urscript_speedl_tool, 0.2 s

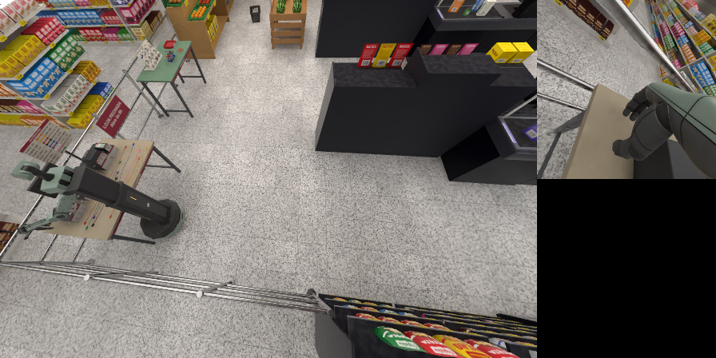R -2509 1819 373, 16 98 15, -88 8 46, 55, tips 20 19 149, 27 93 150, 5 93 150, -16 94 146. Base. Camera 1871, -6 90 43, 100 7 0

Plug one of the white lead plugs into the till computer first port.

speedl(in_tool([-0.060, 0.037, 0.012, -0.33, -0.45, -0.29]), a=5)
rq_move(134)
set_thumb([0.000, 0.000, 0.000])
set_index([0.000, 0.000, 0.000])
set_middle([0.000, 0.000, 0.000])
set_ring([0.000, 0.000, 0.000])
set_base([0.000, 0.000, 0.00])
